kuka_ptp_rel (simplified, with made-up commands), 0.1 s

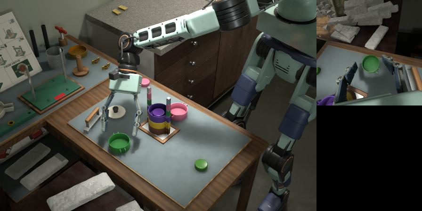R joints -6 90 -59 73 -59 -77 -120, 696 -138 83, 51 41 -75, 64 -77 0, 89. Torso joints 398. Base. Camera 1164 635 955, -48 -59 -65, -78 63 0

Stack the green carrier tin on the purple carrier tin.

PTP_REL {A1 0.25, A2 0.64, A3 0.34, A4 -0.74, A5 0.31, A6 0.48, A7 -0.05}
